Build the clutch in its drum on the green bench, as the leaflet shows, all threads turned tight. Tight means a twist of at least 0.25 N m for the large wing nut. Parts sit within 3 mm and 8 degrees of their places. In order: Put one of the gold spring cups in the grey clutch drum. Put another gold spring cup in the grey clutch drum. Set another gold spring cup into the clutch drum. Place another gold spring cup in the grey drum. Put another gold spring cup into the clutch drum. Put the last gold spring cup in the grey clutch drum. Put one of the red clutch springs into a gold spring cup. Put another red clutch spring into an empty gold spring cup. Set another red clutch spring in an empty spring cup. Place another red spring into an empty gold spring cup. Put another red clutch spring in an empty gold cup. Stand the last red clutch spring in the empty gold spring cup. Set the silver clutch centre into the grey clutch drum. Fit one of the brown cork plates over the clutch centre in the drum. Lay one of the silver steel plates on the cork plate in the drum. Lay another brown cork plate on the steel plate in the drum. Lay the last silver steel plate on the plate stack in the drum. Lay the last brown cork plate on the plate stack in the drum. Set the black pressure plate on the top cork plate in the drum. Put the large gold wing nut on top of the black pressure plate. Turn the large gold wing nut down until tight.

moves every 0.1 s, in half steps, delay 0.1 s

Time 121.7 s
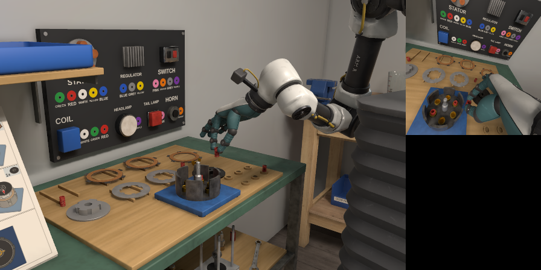C516 R506568464467594487450494587049t519534624i522557627m504639614r484634608l465618591e592560483

R434484451505532503500
R450494463503524504500
R468510474503516504500
R482526485500510502500
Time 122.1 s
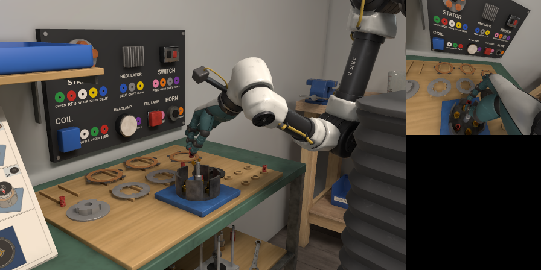C516 R492567455464593497470491595049t519534624i522557627m504639614r484634608l465618591e581561464

R491544491
R497560496
R502558500
R502540500
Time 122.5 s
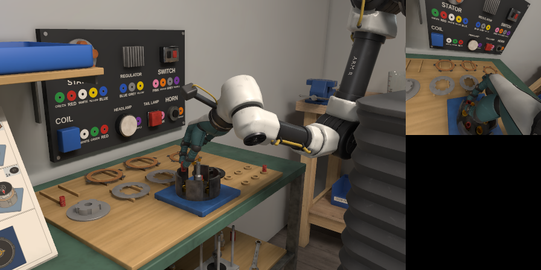C516 R490578454464593498472491596049t519534624i522557627m504639614r484634608l465618591e583561465

R502520498
hold
hold
hold
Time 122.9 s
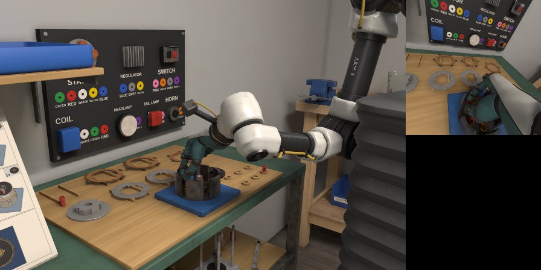C516 R490582453463593498472491596049t519534624i522557627m504639614r484634608l465618591e584561465

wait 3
R504496499
hold
hold
R502504500502502500500
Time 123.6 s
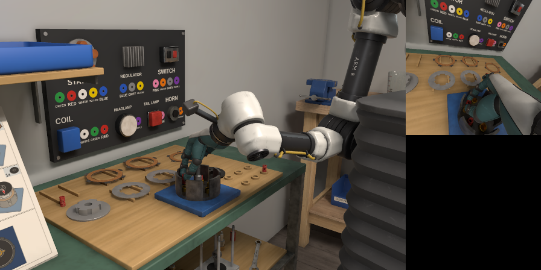C516 R491582454463593498472491596049t519534624i522557627m504639614r484634608l465618591e584561465

R504512499
R504514497
R502512498
R502510500
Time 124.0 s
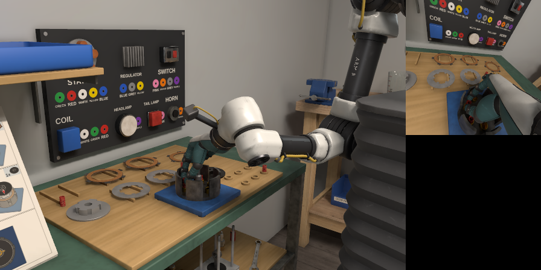C516 R491585454463593499473490596049t519534624i522557627m504639614r484634608l465618591e585561465

R502510500
hold
hold
hold
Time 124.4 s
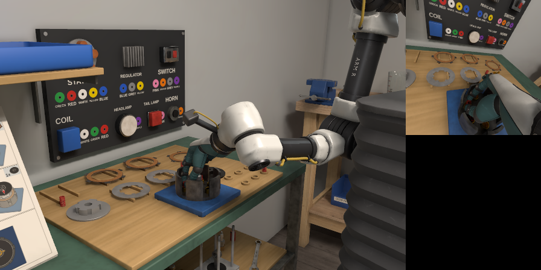C516 R491587454463593499473490596049t519534624i522557627m504639614r484634608l465618591e586561465

Rt501495500i500504501
Rt502493500
Rt502491500
Rt501498500i500504500
Rt499502500i499504500
